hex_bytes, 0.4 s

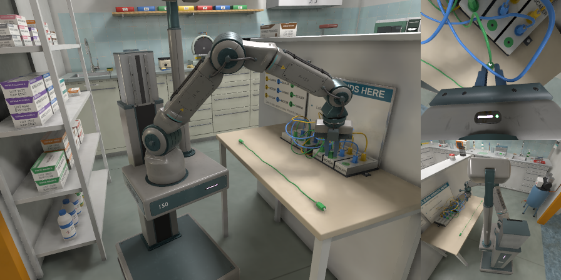R 404 391 803, 13 98 18, 91 -5 -41, 16. Base. Camera 1193, -2 37 93, 100 5 0

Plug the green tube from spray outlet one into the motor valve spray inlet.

9C3784866704B86B0BFFF800800800
